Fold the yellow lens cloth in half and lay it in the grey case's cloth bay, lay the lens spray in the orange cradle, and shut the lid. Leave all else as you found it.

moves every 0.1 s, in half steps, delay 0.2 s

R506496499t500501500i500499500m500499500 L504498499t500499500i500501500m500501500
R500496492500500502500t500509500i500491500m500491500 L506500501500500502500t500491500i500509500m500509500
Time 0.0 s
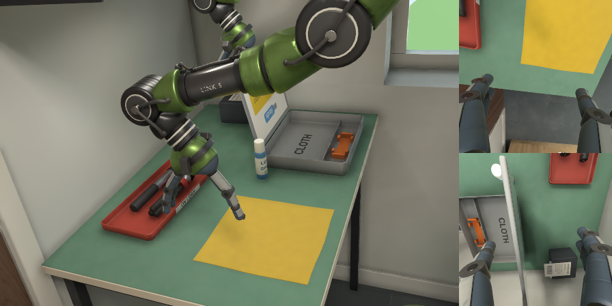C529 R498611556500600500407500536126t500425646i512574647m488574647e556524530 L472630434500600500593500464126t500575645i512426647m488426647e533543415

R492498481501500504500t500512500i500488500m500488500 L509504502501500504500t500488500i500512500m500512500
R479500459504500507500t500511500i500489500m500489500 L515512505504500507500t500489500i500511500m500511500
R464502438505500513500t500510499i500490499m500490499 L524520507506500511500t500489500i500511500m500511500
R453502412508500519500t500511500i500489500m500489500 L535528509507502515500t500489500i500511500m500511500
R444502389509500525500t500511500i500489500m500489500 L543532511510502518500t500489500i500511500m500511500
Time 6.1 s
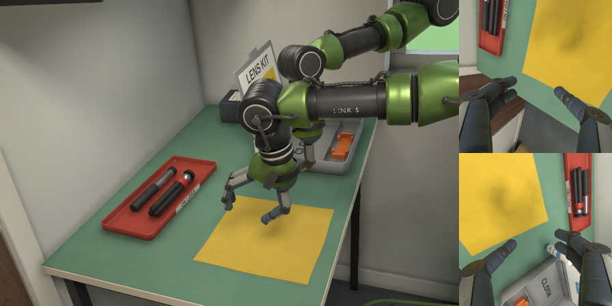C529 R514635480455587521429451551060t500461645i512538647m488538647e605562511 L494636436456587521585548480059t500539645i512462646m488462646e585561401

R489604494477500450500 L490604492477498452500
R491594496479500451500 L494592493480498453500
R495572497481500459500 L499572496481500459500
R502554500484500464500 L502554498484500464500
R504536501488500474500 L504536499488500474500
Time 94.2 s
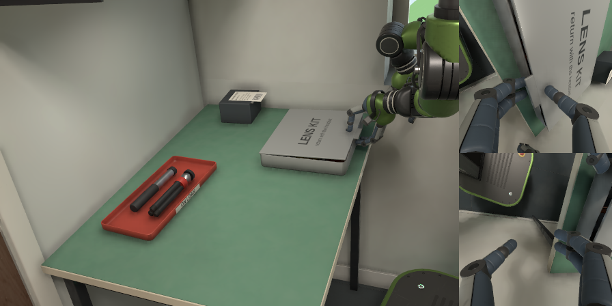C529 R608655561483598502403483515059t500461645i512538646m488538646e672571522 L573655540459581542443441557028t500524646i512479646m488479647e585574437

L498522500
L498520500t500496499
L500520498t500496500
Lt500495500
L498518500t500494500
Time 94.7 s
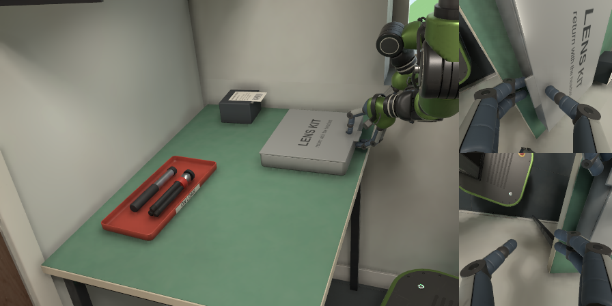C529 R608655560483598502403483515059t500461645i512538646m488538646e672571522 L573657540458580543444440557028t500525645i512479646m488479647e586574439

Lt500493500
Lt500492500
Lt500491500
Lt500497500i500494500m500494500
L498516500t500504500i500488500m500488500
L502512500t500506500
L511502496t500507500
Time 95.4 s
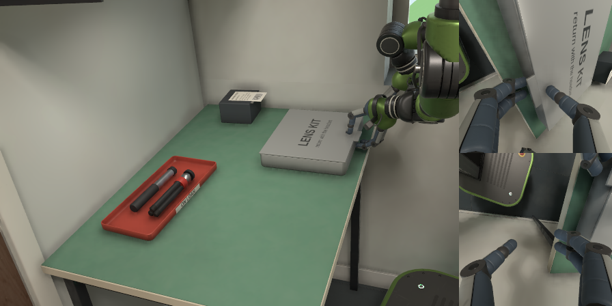C529 R608655560483598503403483515059t500461645i512538646m488538646e672571522 L573657540457579543444439556030t500525646i512478646m488478647e586574439

L523490491t500506500
L535470480
L542448469t500502500
L535422452
L522404438t500499500
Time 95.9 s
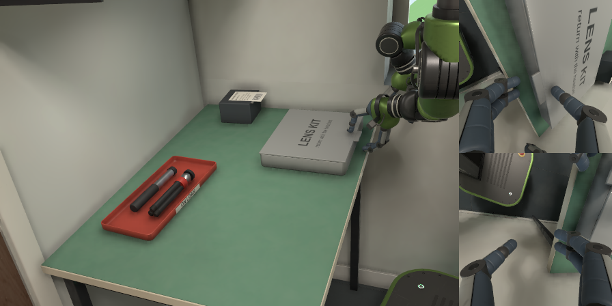C529 R608655561483599502403483515059t500461645i512538646m488538646e672571522 L576656539459581542443441557050t500534646i512467647m488467647e585574438

L502398430
L489402429
L484420442
L487440458
L491464475
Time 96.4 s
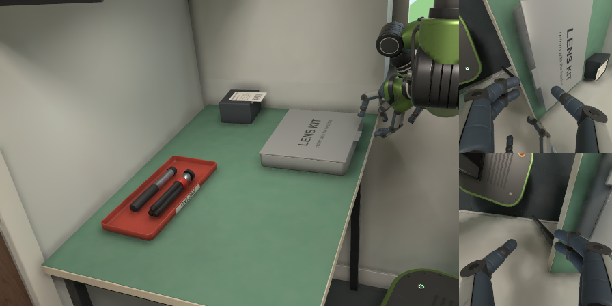C529 R608655561483598502403483515059t500461645i512538646m488538646e672571522 L579639528459581542443441558050t500534646i512467647m488467647e577571423

hold
hold
hold
hold
hold
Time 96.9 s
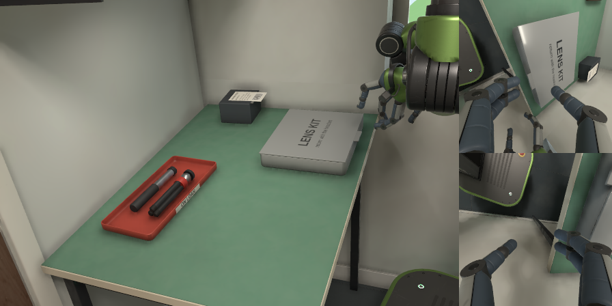C529 R608655561483598502403483515059t500461645i512538646m488538646e672571522 L577631522459581542443441558050t500534646i512467647m488467647e573569416

hold
hold
L500502500
hold
hold
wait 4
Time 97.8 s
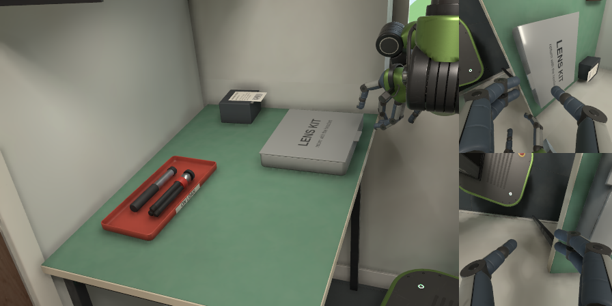C529 R608655561483598502403483515059t500461645i512538646m488538646e672571522 L577631522459581542443441558050t500534646i512467647m488467647e573569416

hold
hold
hold
hold
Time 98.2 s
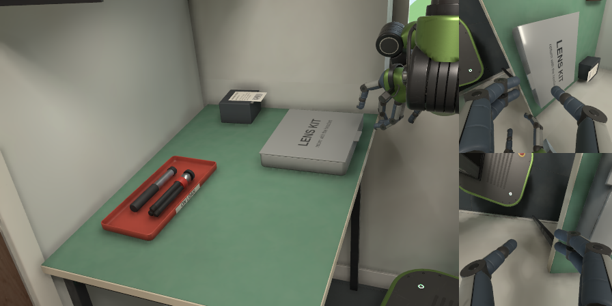C529 R608655561483598502403483515059t500461645i512538646m488538646e672571522 L577631522459581542443441558050t500534646i512467647m488467647e573569416

hold
hold
hold
hold
hold
hold
hold
hold
hold
hold
hold
hold
hold
hold
hold
hold
hold
L502498500
done
